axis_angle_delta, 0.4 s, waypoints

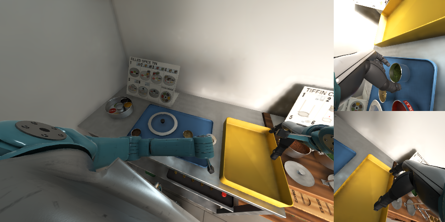R 488 -179 224, 0 0 -100, 100 0 0, 96, tips 15 -12 123, 21 106 124, 4 106 125. L 441 42 52, 13 31 -94, -92 39 0, 43, tips 15 -7 125, 15 -86 126, 6 -44 74. Base. Head 33 46. Camera 109 44 601, 58 38 -72, 54 -84 0

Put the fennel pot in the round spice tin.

right position: 0.0 0.0 0.0
left position: 0.0 0.0 -0.6; rotation: -0.80 -0.32 -0.50 0.1; gripper: 3.4; thumb: 0.0 -0.6 0.0; index: 0.0 0.9 0.0; middle: 0.0 0.0 0.0
base: 0.0 0.0 0.0
